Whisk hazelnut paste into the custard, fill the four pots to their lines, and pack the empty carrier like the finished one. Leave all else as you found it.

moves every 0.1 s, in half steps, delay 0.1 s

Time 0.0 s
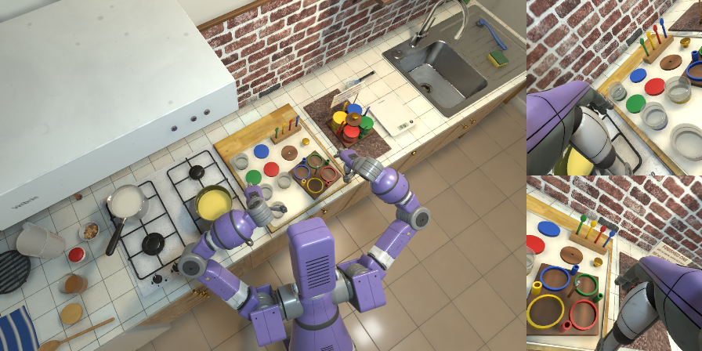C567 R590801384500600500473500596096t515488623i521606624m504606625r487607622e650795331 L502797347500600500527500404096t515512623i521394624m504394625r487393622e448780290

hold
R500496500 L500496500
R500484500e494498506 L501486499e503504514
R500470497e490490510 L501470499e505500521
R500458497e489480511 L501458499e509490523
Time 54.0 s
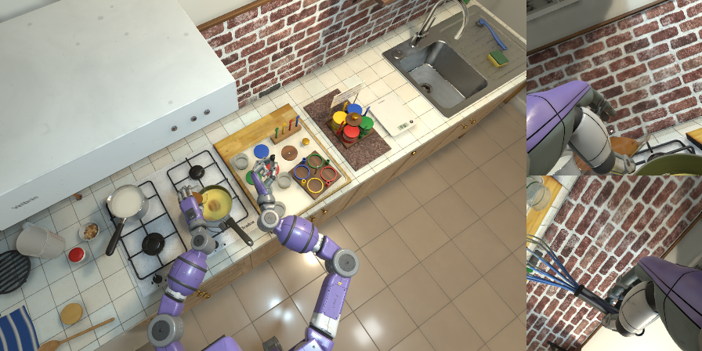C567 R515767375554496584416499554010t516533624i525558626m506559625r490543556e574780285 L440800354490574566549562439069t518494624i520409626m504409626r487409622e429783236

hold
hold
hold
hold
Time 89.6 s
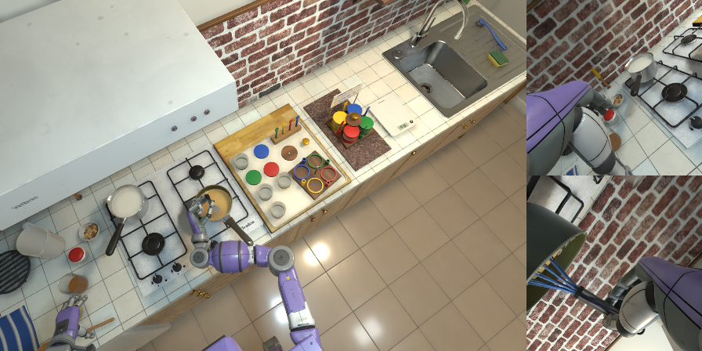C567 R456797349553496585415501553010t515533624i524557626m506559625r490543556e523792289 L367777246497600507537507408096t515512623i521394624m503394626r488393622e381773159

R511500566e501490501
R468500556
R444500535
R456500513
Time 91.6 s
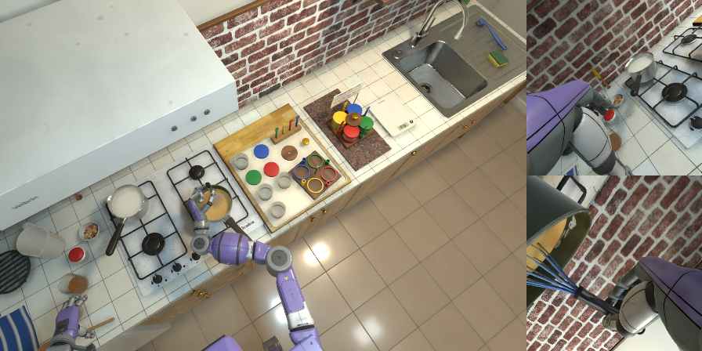C567 R453797360554495584416502554010t515533624i524557626m506559625r490543556e521792289 L367777247497600507537507408096t515512623i521394624m503394626r488393622e381773159

R485498435e496498499
R526500439e535502509
R559502471e560506516
R568500508e567500515
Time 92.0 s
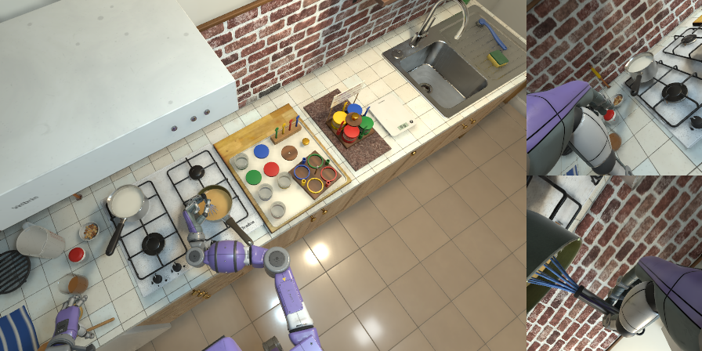C567 R452797348553495585415502553010t515533624i524557626m506559625r490543556e519792288 L367777246497600507537507408096t515512623i521394624m503394626r488393622e381772159

R549502545e544496509
R515500565
R471500558
R440498533
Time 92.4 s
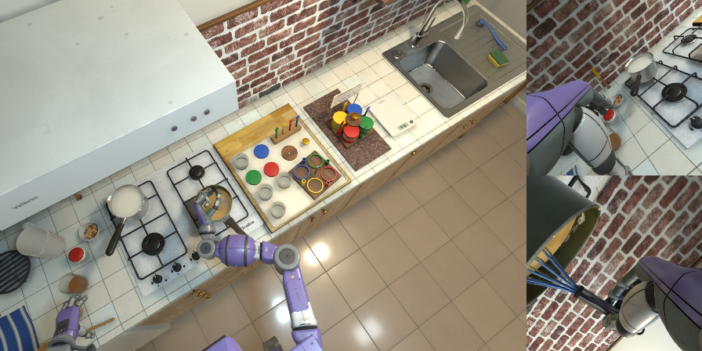C567 R460797358553496584416502553010t515533624i524557626m506559625r490543556e528791290 L367777247497600507537507408096t515512623i521394624m503394626r488393622e381772159

R433500491
R450500454
R488500435
R525498437e534500511
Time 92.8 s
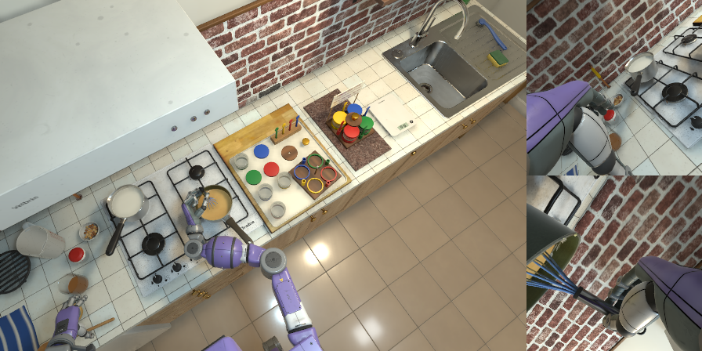C567 R448797354553495585415502553010t515533624i524557626m506559625r490543556e516792287 L367778246497600507537507408096t515512623i521394624m503394626r488393622e381772159

R556500471e560496516
R568500508
R552500545
R515500565
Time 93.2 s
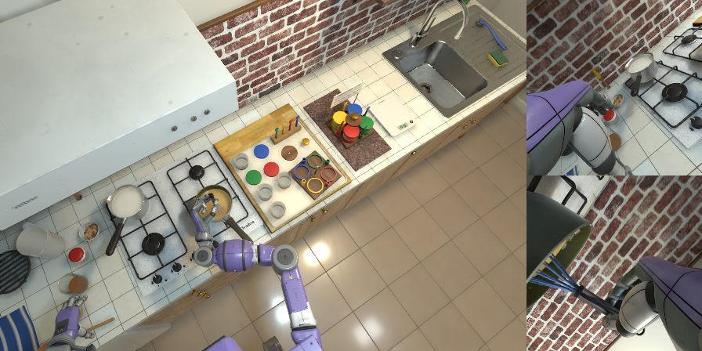C567 R459797350553495585415502553010t516533624i524557626m506559625r490543556e526792290 L367777246497600507537507408096t515512623i521394624m503394626r488393622e381772159

R471500558
R441500532
R435500490
R447498454e456496488
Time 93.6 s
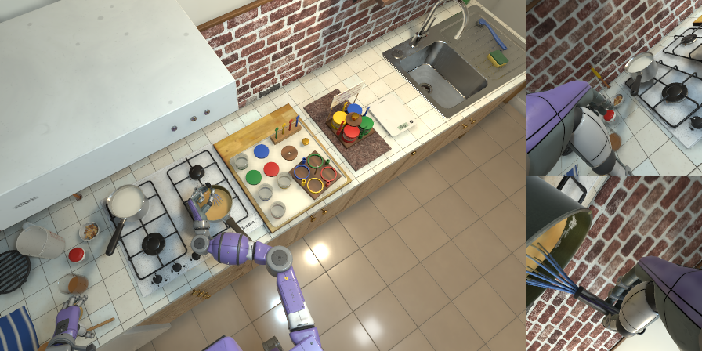C567 R453797360554496584416502554010t515533624i524557626m506559625r490543556e521792289 L367778247497600507537507408096t515512623i521394624m503394626r488393622e381772159

R486500437
R525500437
R558500469
R569498506
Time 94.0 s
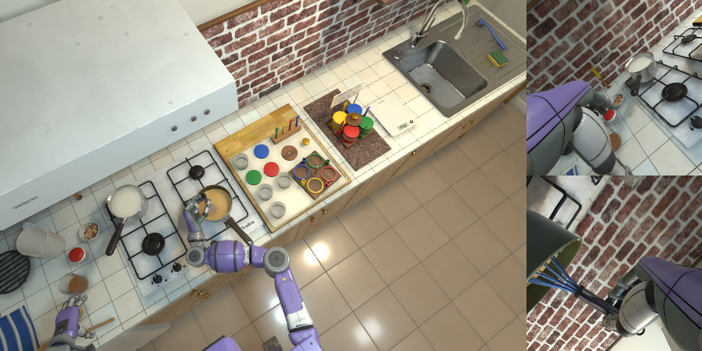C567 R452797348553495585415502553010t515533624i524557626m506559625r490543556e519792288 L367777246497600507537507408096t515512623i521394624m503394626r488393622e381773159

R550500546
R515500565
R473500560e460490495
R441500532e432490487
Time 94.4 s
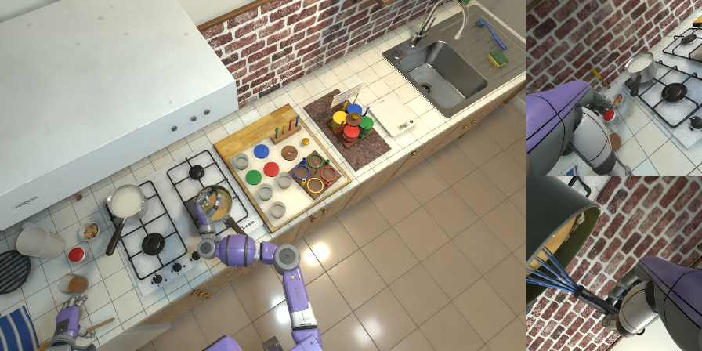C567 R460797358553496584416502554010t515533624i524557626m506559625r490543556e528792290 L367777247497600507537507408096t515512623i521394624m503394626r488393622e381772159

R435500490e435496484
R447498454
R485498435
R525500437
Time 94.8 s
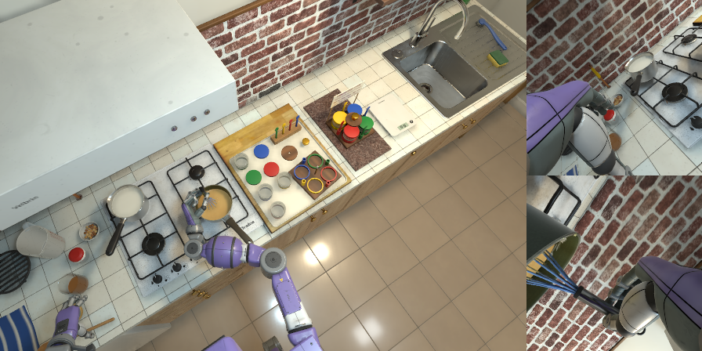C567 R448797354553495585415502553010t515533624i524557626m506559625r490543556e516791287 L367778246497600507537507408096t515512623i521394624m503394626r488393622e381773159

R560500469t504522492i498487495m499490495
R568500508
R550500546e545492511
R515500565e506488503
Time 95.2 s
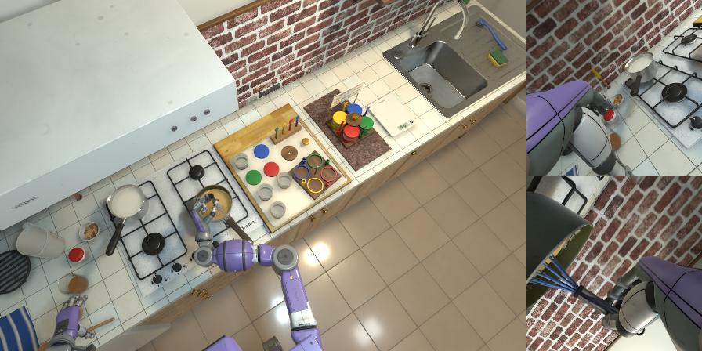C567 R459797350553496585415502553010t516532624i525557626m506558625r490543556e526793290 L367777247497600507537507408096t515512623i521394624m503394626r488393622e381773159

R474500558
R441500532
R433500491
R447500454
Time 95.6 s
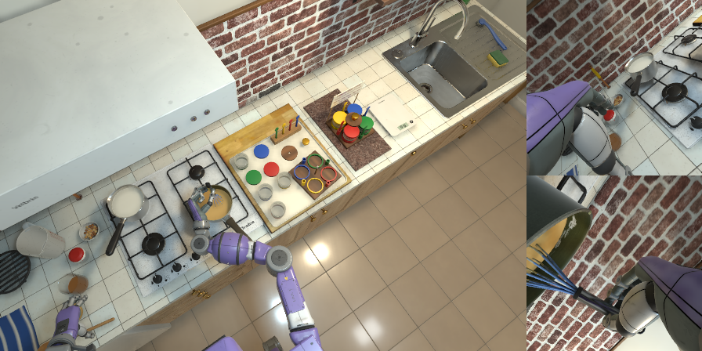C567 R453797360554495584416502554010t516533624i525557626m506559625r490543556e521791289 L367777247497600507537507408096t515512623i521394624m503394626r488393622e381772159

R486500437
R525500437e534502511
R558500469e561498518
R568500508e565496516
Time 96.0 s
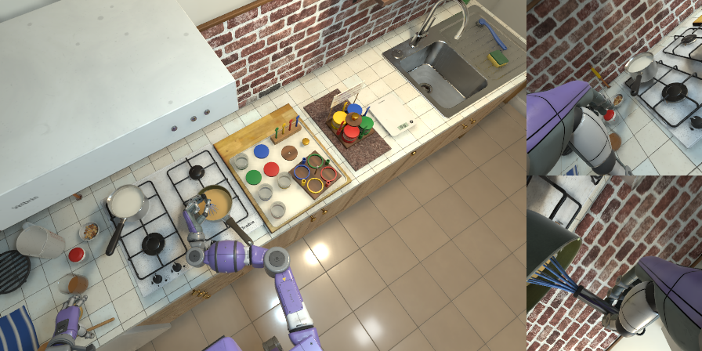C567 R452797348553495585415502553010t516532624i525557626m506558625r490543556e519792288 L367778246497600507537507408096t515512623i521394624m503394626r488393622e381773159

R550500546
R516500566
R473500560
R441500532
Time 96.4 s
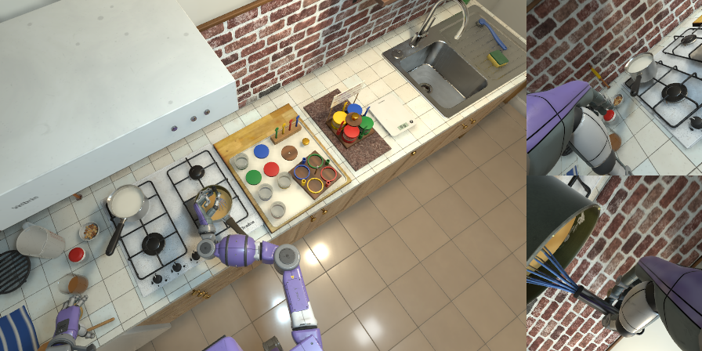C567 R460797358553496584416502553010t516532624i525557626m506558625r490543556e528791290 L367777247497600507537507408096t515512623i521394624m503394626r488393622e381773159

R432500490
R447500454
R486500437
R526500439e534500511
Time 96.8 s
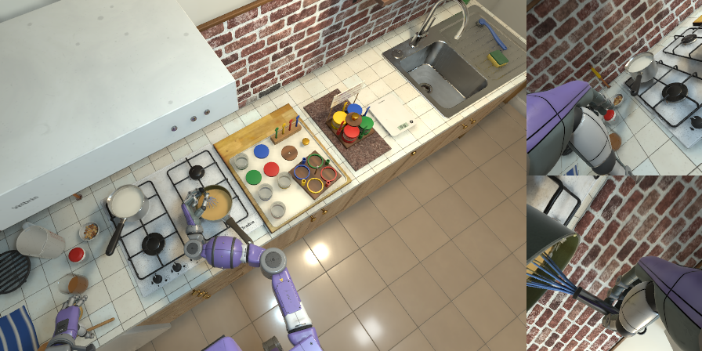C567 R448797354553495585415502553010t516532624i525557626m506558625r490543556e516792287 L367778246497600507537507408096t515512623i521394624m503394626r488393622e381773159

R558500469
R569500506
R550500546
R516500566
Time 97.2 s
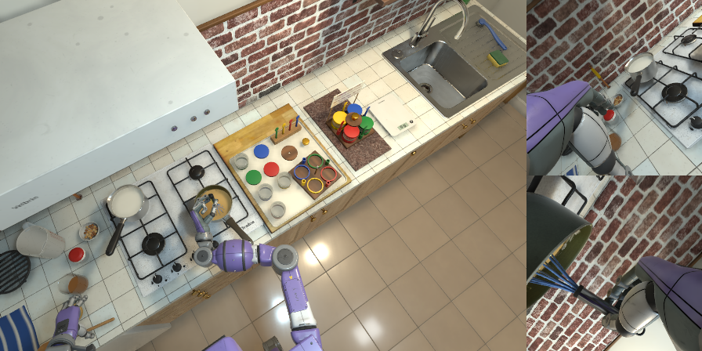C567 R459797350553495585415502553010t516532624i525557626m506558625r490543556e526792290 L367777246497600507537507408096t515512623i521394624m503394626r488393622e381773159

R473500557
R441500532
R432500490e433494483
R446500455e455496486
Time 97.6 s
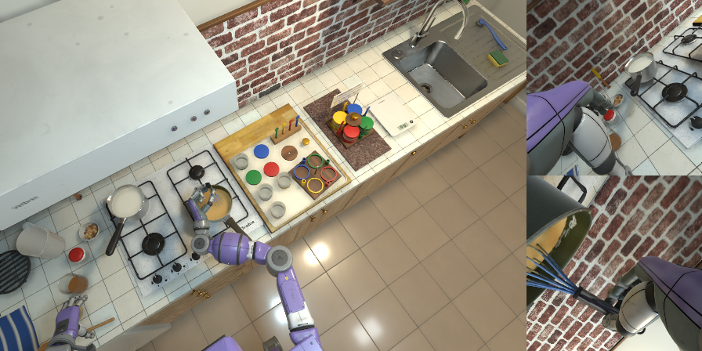C567 R453797360554495584416502554010t516532624i525557626m506559625r490543556e521792289 L367777247497600507537507408096t515512623i521394624m503394626r488393622e381773159

R486500437e499502499
R526500439e535506509
R558500469i496486495m500492497e562502516
R569500506
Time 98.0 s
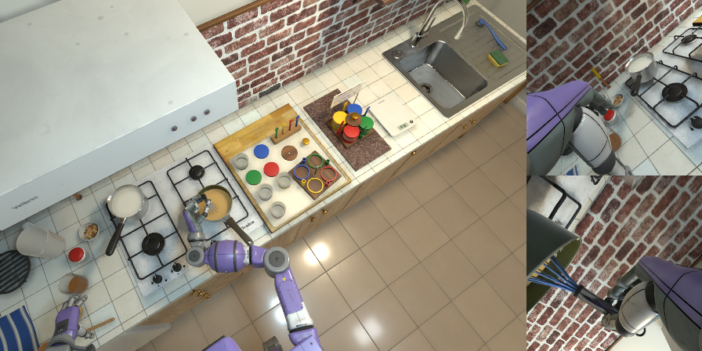C567 R452797348553495585415501553010t517532624i525557626m506558624r490543556e519792288 L367777246497600507537507408096t515512623i521394624m503394626r488393622e381772159

R552500545
R516500566
R471500558
R444500538
